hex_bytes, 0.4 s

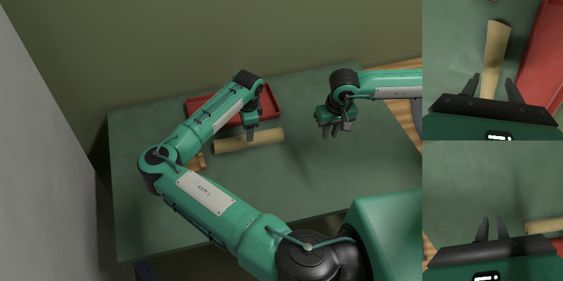R 305 947 733, -1 100 -1, -98 -1 -19, 19. L 55 985 792, 1 100 0, -18 0 98, 60. Base. Camera 1050, -5 79 61, 100 7 0

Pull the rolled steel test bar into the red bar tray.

800800800800800800D4980E8009278057FF7EB61B800800800
